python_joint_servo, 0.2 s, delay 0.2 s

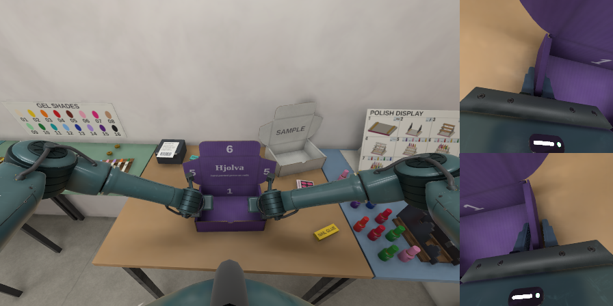R joints 76 27 -120 95 -148 54 -82, 506 -113 846, 54 2 -84, 4 -100 0, 24. L joints 80 22 -126 92 -144 52 -75, 513 111 841, 53 0 -85, 2 -100 1, 10. Torso joints 496. Base. Head 0 40. Camera 112 0 1434, 77 0 -64, 0 -100 0
right.servo_j([1.324, 0.470, -2.089, 1.658, -2.589, 0.944, -1.432])
right.gripper.move(0.024)
left.servo_j([1.399, 0.385, -2.206, 1.604, -2.518, 0.901, -1.307])
left.gripper.move(0.010)
torso.move(0.496)
base.move(0.000, 0.000, 0.000)
head.move(-0.002, 0.700)

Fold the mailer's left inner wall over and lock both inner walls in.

right.servo_j([1.523, 0.634, -2.047, 1.836, -2.355, 1.004, -1.580])
right.gripper.move(0.078)
left.servo_j([1.345, 0.373, -2.214, 1.549, -2.600, 0.884, -1.264])
left.gripper.move(0.024)
torso.move(0.495)
